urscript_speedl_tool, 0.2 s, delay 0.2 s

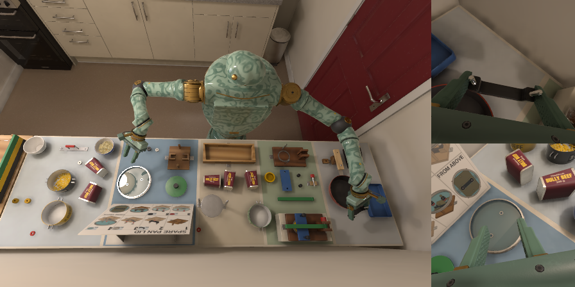R -374 968 361, -42 71 -56, -79 0 61, 43. L 755 1013 115, 32 74 -59, -87 0 -49, 93. Base. Camera 1139, 5 91 42, 100 -5 0

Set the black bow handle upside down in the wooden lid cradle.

speedl(in_tool([0.000, 0.000, 0.000, 0.00, 0.00, 0.00]), a=5) # right
rq_move(155) # right
speedl(in_tool([-0.063, 0.093, -0.087, -0.13, 0.02, 0.14]), a=5) # left
rq_move(58) # left
set_base([0.000, 0.000, 0.00])
